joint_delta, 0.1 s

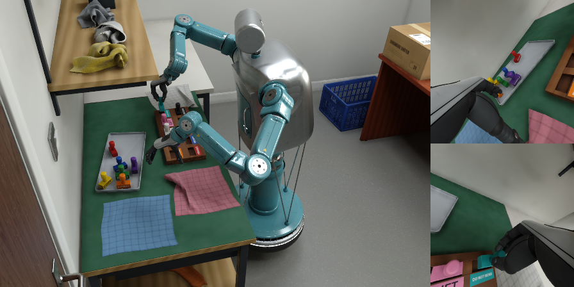R joints 122 37 -110 121 -111 96 -56, 506 -196 916, -1 1 -100, 74 -67 -1, 13, tips 15 31 124, 22 57 125, 4 61 126. L joints 60 52 -31 114 59 -86 22, 548 265 917, -1 0 -100, -94 33 1, 96, tips 15 12 123, 21 -106 124, 4 -106 125. Torso joints 204. Base. Camera 660 1445 1901, -20 -77 -61, -97 25 1

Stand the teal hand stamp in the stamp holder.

R478496487499475490513487t501514496i499493497m501491496 Lt500500500m500499500
